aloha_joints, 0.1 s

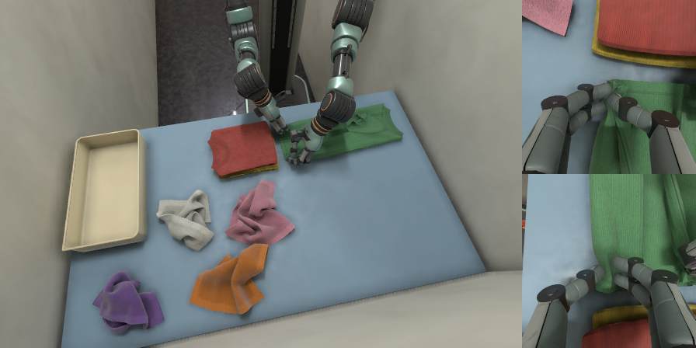R joints 24 -9 88 20 -104 -3, 556 -74 21, 10 46 -88, 96 17 20, 8, tips 0 -13 145, 12 11 147, -12 12 146. L joints 58 -18 28 13 -72 21, 681 -53 19, 15 -42 -90, -98 -17 -8, 0, tips 0 6 140, 12 -6 143, -12 -8 144. Torso joints 621. Base. Camera 1056 -192 760, -40 3 -92, 8 100 0
[1.014, -0.319, 0.485, 0.222, -1.264, 0.367, 0.00, 0.000, 0.006, 0.140, 0.012, -0.006, 0.143, -0.012, -0.008, 0.144, 0.422, -0.153, 1.544, 0.345, -1.812, -0.059, 0.06, 0.000, -0.013, 0.145, 0.012, 0.011, 0.147, -0.012, 0.012, 0.146, 0.621, 0.000, 0.000, 0.000]

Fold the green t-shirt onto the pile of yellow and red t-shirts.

[1.006, -0.321, 0.495, 0.219, -1.269, 0.370, 0.00, 0.000, -0.012, 0.130, 0.012, 0.007, 0.136, -0.012, 0.008, 0.136, 0.425, -0.152, 1.532, 0.344, -1.808, -0.060, 0.00, 0.000, -0.008, 0.145, 0.012, 0.007, 0.146, -0.012, 0.008, 0.146, 0.621, 0.000, 0.000, 0.000]
